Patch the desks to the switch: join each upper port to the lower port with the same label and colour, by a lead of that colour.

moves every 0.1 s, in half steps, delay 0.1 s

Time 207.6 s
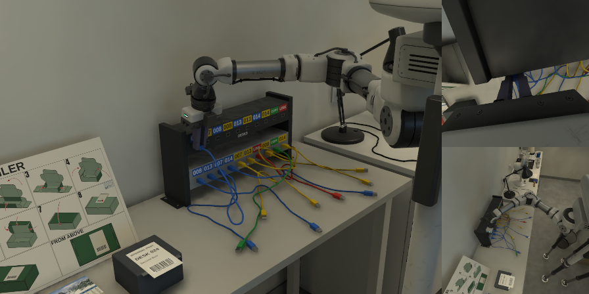C522 R479627564487598515575500567013e577571558

R502498502500500500511
hold
hold
R500500500
R501494496
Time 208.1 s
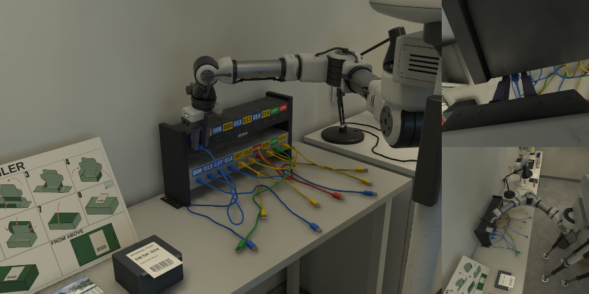C522 R480627564487598515575500567024e577571558

R507478491
R521460478500504500500
R538448459500510500500
R546450449500524500500
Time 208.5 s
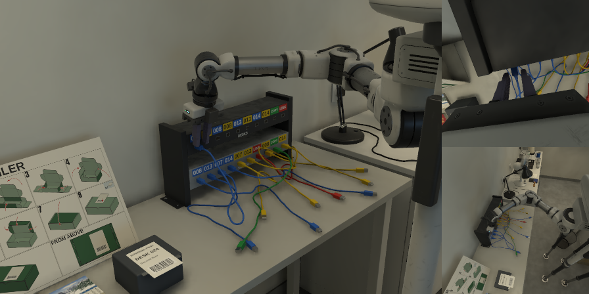C522 R483621561487598515576500565024e581567558

R545464454498544500500
R540478463496558501500
R535486468496564503500
R532488472496564503500
